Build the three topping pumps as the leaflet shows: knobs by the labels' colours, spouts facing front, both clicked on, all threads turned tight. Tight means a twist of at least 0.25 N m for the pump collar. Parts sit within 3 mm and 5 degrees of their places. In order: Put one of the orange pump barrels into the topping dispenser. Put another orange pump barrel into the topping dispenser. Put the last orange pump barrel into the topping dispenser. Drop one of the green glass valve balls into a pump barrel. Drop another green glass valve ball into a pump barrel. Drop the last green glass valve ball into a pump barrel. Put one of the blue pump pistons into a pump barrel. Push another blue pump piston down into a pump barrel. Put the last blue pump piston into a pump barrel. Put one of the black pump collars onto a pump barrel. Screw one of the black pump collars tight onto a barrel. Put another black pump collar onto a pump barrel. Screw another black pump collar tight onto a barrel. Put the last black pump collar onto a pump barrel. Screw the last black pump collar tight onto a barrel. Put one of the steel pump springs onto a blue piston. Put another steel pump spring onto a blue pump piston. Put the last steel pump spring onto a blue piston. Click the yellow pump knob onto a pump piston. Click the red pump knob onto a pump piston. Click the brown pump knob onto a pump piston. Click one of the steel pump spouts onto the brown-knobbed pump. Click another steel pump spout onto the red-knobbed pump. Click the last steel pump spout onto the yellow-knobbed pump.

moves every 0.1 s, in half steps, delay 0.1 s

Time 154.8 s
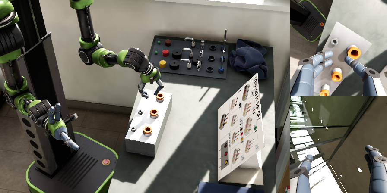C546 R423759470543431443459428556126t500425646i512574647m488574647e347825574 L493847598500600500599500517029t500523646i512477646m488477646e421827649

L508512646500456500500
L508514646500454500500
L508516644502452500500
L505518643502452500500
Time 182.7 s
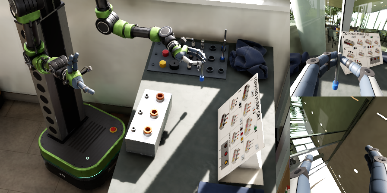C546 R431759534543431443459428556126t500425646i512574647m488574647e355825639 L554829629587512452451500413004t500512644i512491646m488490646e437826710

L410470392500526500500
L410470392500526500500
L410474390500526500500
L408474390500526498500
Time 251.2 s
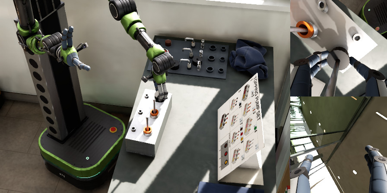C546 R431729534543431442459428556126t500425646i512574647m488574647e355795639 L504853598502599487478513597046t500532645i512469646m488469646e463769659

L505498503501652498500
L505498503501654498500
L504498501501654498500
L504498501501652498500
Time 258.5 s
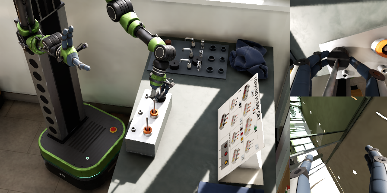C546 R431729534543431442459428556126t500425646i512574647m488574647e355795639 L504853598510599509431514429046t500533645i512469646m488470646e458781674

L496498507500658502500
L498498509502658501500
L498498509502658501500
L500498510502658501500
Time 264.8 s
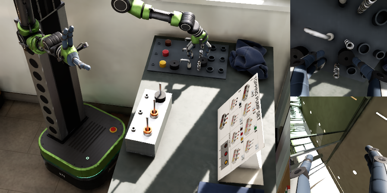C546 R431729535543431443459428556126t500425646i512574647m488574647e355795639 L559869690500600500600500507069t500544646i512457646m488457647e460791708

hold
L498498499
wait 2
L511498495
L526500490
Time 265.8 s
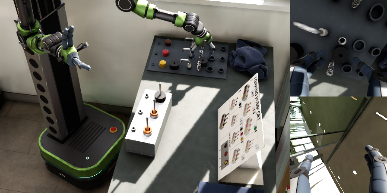C546 R431729535543431443459428556126t500425646i512574647m488574647e355795639 L564869688500600500600500507069t500544646i512457646m488457647e466788706

hold
hold
hold
hold
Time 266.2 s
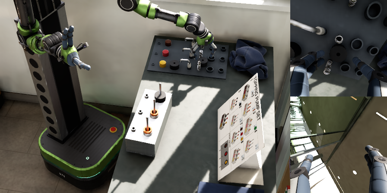C546 R431729535543431443459428556126t500425646i512574647m488574647e355795639 L566869687500600500600500507069t500544646i512457646m488457647e468787705

L498514500t500496500i500504500m500504500
L498532500t500495500i500505500m500505500
L498544500t500495500i500505500
L498546500t500495500i500505500m500505500
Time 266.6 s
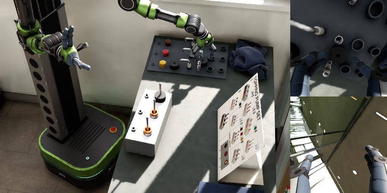C546 R431729535543431443459428556126t500425646i512574647m488574647e355795639 L566873687500600500600500507061t500540646i512461646m488461647e470786705

L498532500t500495500i500505500m500505500
Lt500495500i500505500m500505500
Lt500495500i500505500m500505500
L496500501t500495500i500505500m500505500
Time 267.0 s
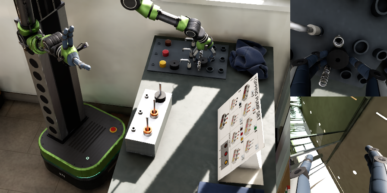C546 R431729535543431443459428556126t500425646i512574647m488574647e355795639 L566877687500600500600500507051t500535646i512466647m488466647e472785704

Lt500498500i500501500m500505500
Lt500496499i500502499m500503499
Lt500489497i500508498m500507498
Lt500483495i500513497m500512497
Lt500482495i500514497m500514497
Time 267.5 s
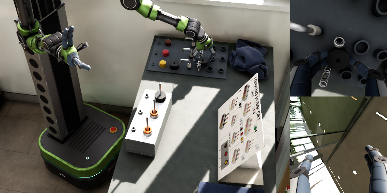C546 R431729535543431443459428556126t500425646i512574647m488574647e355795639 L566877687500600500600500507046t500532645i512468646m488468647e472785704

L498498500m500515497
L498494500i500515497
L498472500
L498444499
L491414490500496500500
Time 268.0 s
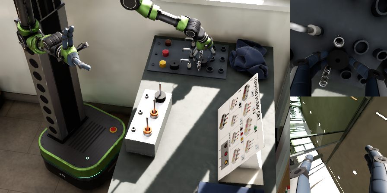C546 R431729535543431443459428556126t500425646i512574647m488574647e355795639 L566876687500600500600500507045t500531645i512468646m488468647e471785705

L483392473500492500500
L466392444500488500500
L451400417500486500500
L438414398500484500500
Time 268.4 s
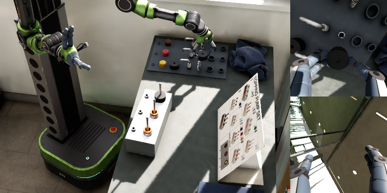C546 R431729535543431443459428556126t500425646i512574647m488574647e355795639 L564862684500600500599500510045t500531645i512468646m488468647e465788705

L434422388500484500500
L434426386500486500500
L431430385500486500500
L431432383498488500500
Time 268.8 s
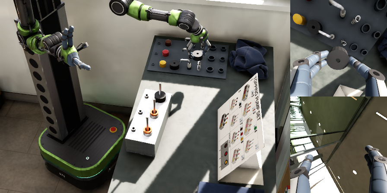C546 R431729534543431442459428556126t500425646i512574647m488574647e355795639 L554849667501600500598499518045t500531645i512468646m488468647e458790700

L431436383499488502500
L432438380499488502500
L430440381500488502500
L430444379500488500500
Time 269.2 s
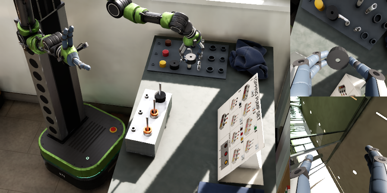C546 R431729535543431443459428556126t500425646i512574647m488574647e355795639 L543839648500600500597500525045t500531645i512468646m488468647e456790694

L429444377500488500500
L427448378500486500500
L427450378500486500500
L427454378499486502500
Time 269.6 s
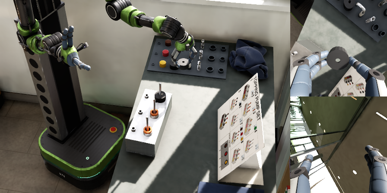C546 R431729534543431442459428556126t500425646i512574647m488574647e355795639 L532830629501600500595499532045t500531645i512468646m488468647e456787685

L427456376498488500500
L427460376498488500500
L428464379500486500500
L438480398500488502500
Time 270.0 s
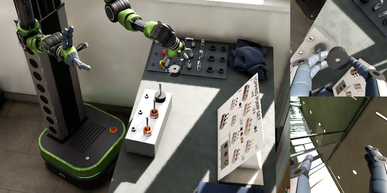C546 R431729534543431442459428556126t500425646i512574647m488574647e355795639 L521823609501600500592500539045t500531645i512468646m488468647e456782673

L453494423500490500500
L471502456
L485502479
hold
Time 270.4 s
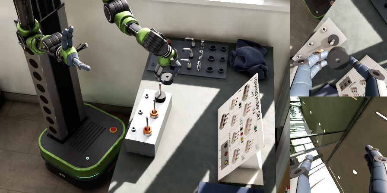C546 R431729534543431442459428556126t500425646i512574647m488574647e355795639 L512821594501600500590499544045t500531645i512468646m488468647e455775662

hold
hold
hold
hold
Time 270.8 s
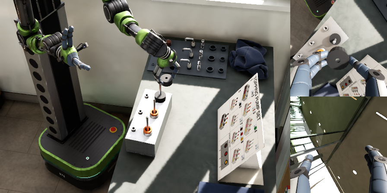C546 R431729534543431442459428556126t500425646i512574647m488574647e355795639 L512821593501600500590500544045t500531645i512468646m488468647e455775661

hold
L501498504
L501498506
hold
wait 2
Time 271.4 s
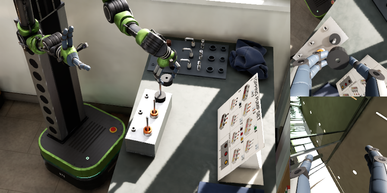C546 R431729534543431442459428556126t500425646i512574647m488574647e355795639 L512821593501600500590500544045t500531645i512468646m488468647e455775662

hold
B501496500
B503486500
B506472500
B509459500
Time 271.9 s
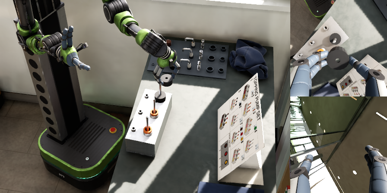C546 R431729534543430443459428556126t500425646i512574647m488574647e354795637 L512821592500600500590500544045t500531645i512468646m488468647e454775659

B510452500
B510452500
B509459501
B507470501
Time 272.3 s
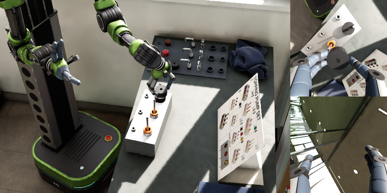C546 R423730513543431442459428555126t500425646i512574647m488574647e347795619 L504822572501600500590499544045t500531645i512468646m488468647e448775641

B503485500
hold
hold
hold
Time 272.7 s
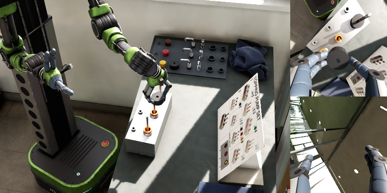C546 R420729505543431442458428555126t500425646i512574647m488574647e343795611 L501822565501600500590499544045t500531645i512468646m488468647e444775634

hold
hold
hold
hold
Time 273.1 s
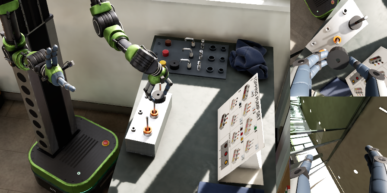C546 R421729507543431443459428556126t500425646i512574647m488574647e344795611 L502821566500600500590500544045t500531645i512468646m488468647e445775634

hold
hold
hold
hold
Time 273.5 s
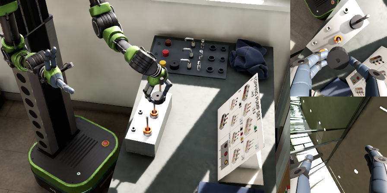C546 R420729506543431443458428556126t500425646i512574647m488574647e344795611 L501821566501600500590500544045t500531645i512468646m488468647e444775634

hold
L489508515
L480516529t500484497m500515496
L474524545
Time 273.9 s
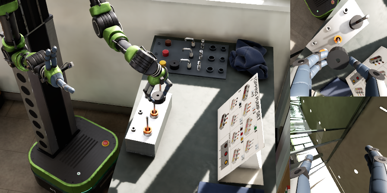C546 R420729506543431442459428556126t500425646i512574647m488574647e344795611 L501822566501600500590500544045t500531645i512468646m488468647e444775634

L472528548500498500500
L480540538500486500500
L489552521500468500500
L495570505500438500500
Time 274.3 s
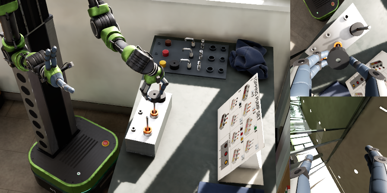C546 R420729507543431443458428556126t500425646i512574647m488574647e344795611 L497826573501600500589500546045t500532645i512469646m488469646e441780640

L498582499500412500500
L499590496500394500500
L500588498500388500500
L500578502500396500500
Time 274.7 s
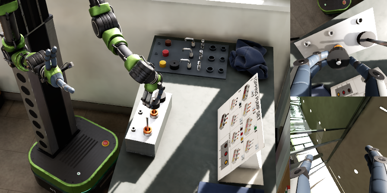C546 R420729506543431442459428556126t500425646i512574647m488574647e344795611 L497839572500600500564500577045t500532645i512469646m488469646e444776635

L499564504500412500500
L500540508500440500500
L498520507
hold
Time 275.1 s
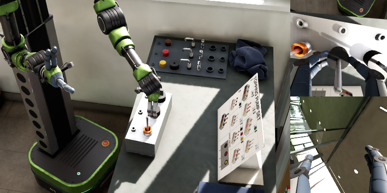C546 R420729506543431442459428556126t500425646i512574647m488574647e344795611 L497850572500600500518500598045t500532645i512469646m488469646e453762624

Li500513497m500513497
Lt500482495
hold
L499500504500506500500
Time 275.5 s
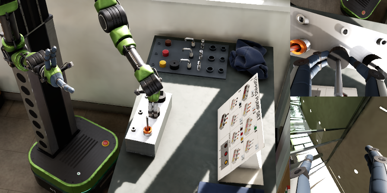C546 R420729507543431443458428556126t500425646i512574647m488574647e344795611 L497851572500600500512500599045t500532645i512469646m488470646e454759623

L499502504500534500500
L500502502500570500500
L500502502500608498500
L500502502500632498500
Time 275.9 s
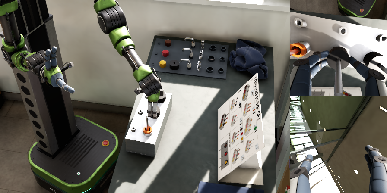C546 R420729506543431443458428556126t500425646i512574647m488574647e344795611 L497851572500600500526500597045t500532645i512469646m488470646e452764625

L500502502501646498500
L500502502501652498500
L500502502501654498500
L500502502501656496500
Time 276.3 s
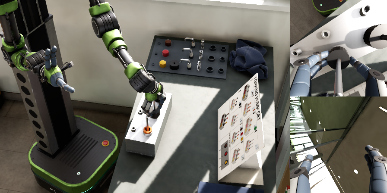C546 R420729507543431443458428556126t500425646i512574647m488574647e344795611 L497851572499600499584501555045t500532645i512469646m488470646e443778637

L500502502499656496500
L500500502499654496500
L500500502497642497500
L500500502497624497500
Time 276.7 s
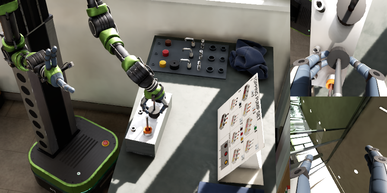C546 R420729507543431443458428556126t500425646i512574647m488574647e344795611 L497851572498600501597502474045t500532645i512469646m488470646e437787650

L500500502497586495500
hold
hold
hold
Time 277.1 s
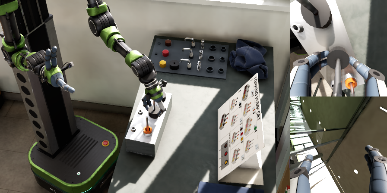C546 R420729507543431443459428556126t500425646i512574647m488574647e344795611 L497851572500600500570500428045t500532645i512469646m488469646e437789656

L500500502500504498500
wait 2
L500498502t500487497i500510498m500510498
Lt500496500i500504500m500504500
Lt500501500i500499500m500499500
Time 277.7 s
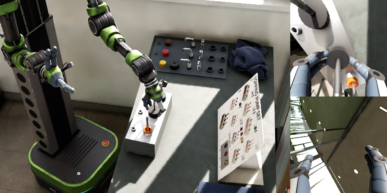C546 R420729507543431443459428556126t500425646i512574647m488574647e344795611 L497851572500600500567500426047t500532645i512468646m488468646e437789656

L500498502500496500500t500502500i500498500m500498500
L500498502502468501500t500503500i500497500m500497500
L500496502506432507500t500504500i500497500m500497500
L501496504507396511500t500503500
L501496504505370513500t500502500
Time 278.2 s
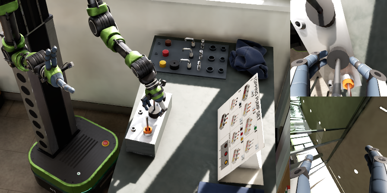C546 R420729507543431443459428556126t500425646i512574647m488574647e344795611 L497851572497600502581503441054t500536645i512465646m488465646e437789655

L503496503503356514500t500502500i500499500m500499500
L503496503501350512500
L503496503499348506500m500499500
L501496506500348502500
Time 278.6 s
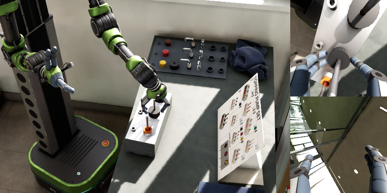C546 R420729506543431442459428556126t500425646i512574647m488574647e344795611 L497851572488599498598512514057t500538645i512464646m488464646e441784646

L499496504500348500500m500499501
L499498504500348500500
L497498505500348500500
L498498507502348500500
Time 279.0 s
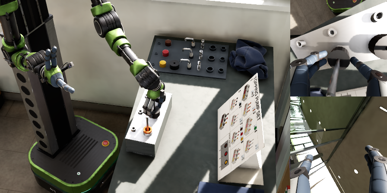C546 R420729507543431443459428556126t500425646i512574647m488574647e344795611 L497851572493599488555513583057t500538645i512464646m488463647e446777638

L497496505502348501500
L497496505502348501500
L497496505502348501500
L497498505500350502500
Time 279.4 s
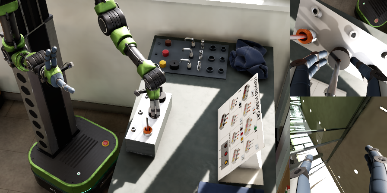C546 R420729506543431443459428556126t500425646i512574647m488574647e344795611 L497851572504599487475513596057t500538645i512464646m488463647e452770632

L497498503500350502500
L497498503500348502500
L496496501500348502500
L496498501500348502500
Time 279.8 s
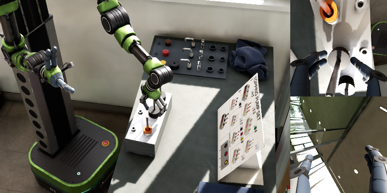C546 R420729507543431443459428556126t500425646i512574647m488574647e344795611 L497851572512599494413513547057t500538645i512464646m488463647e456769633

L496496501499348502500
L496498501499348502500
L498498500498348500500
L498498500498348500500
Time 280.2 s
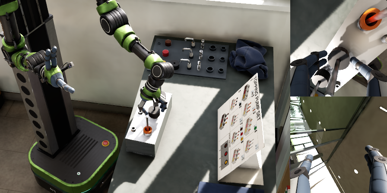C546 R420729507543431443459428556126t500425646i512574647m488574647e344795611 L497851572513599505407513467057t500538645i512464646m488463647e453775641

L498498500498348500500
L500498500496348501500
L500498500496348501500
L500498500496350501500
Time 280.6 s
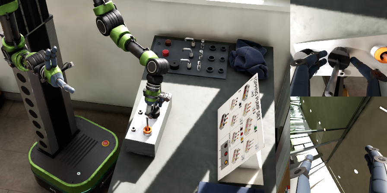C546 R420729507543431443459428556126t500425646i512574647m488574647e344795611 L497851572505599513463514408057t500538645i512464646m488463647e448782648

L500498498496362499500
L501498498496378499500
L500498498498416499500
hold
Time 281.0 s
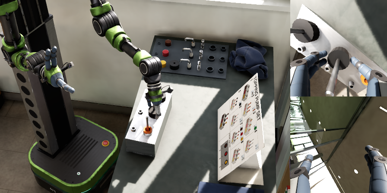C546 R420729507543431443459428556126t500425646i512574647m488574647e344795611 L497851572496599512534513407057t500538645i512464646m488463647e443786651

hold
hold
hold
hold
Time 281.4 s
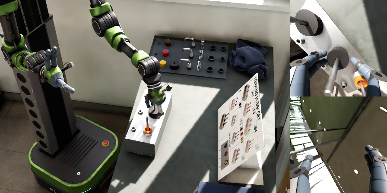C546 R420729507543431443459428556126t500425646i512574647m488574647e344795611 L497851572495599511547512412057t500538645i512464646m488463647e442786651

L499500502t500496501i500504501m500504500
L497502503t500495501m500505500
Lt500495500i500505500m500505500
L498500500500506500500t500495500i500505500m500505500
L498500500500534500500t500499500i500501500m500501500
L496500501500568500500t500493499i500505499m500505499
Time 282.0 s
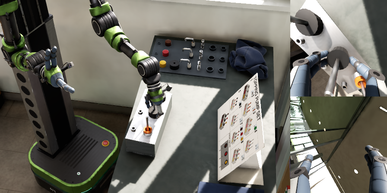C546 R420729507543431443459428556126t500425646i512574647m488574647e344795611 L497851572495599511545512411049t500533646i512467647m488467647e442786651

L496500501500604500500t500486497i500511498m500510498
L494500501500628500500t500481495i500514497m500514497
L495500503498644500500
L495498503499650502500t500481495i500515497m500514497
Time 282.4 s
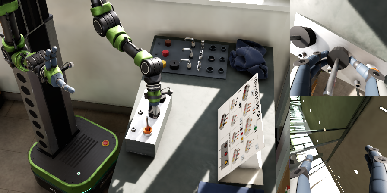C546 R420729506543431443459428556126t500425646i512574647m488574647e344795611 L497851572500599513502513401046t500532645i512468647m488468647e444785650

L495498503499652502500
L495498505499652502500
L497498505499652502500
L497498505500652502500
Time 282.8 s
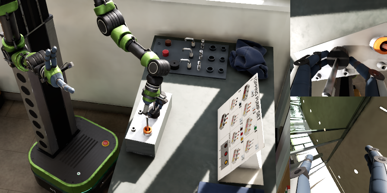C546 R420729506543431443459428556126t500425646i512574647m488574647e344795611 L496852572510599509428513432046t500532645i512469647m488469647e450780646

L497498505500652502500
L498498507500652502500
L499498506500652502500
L499498506502652501500
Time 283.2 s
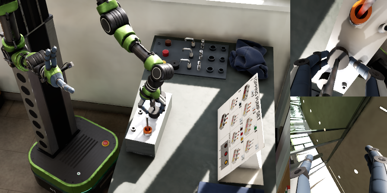C546 R420729507543431443459428556126t500425646i512574647m488574647e344795611 L496852572513599499401513507046t500532645i512469647m488469647e455773638

L501498504502652500500
L501498504502652500500
L501498504502652500500
L503498503502654500500
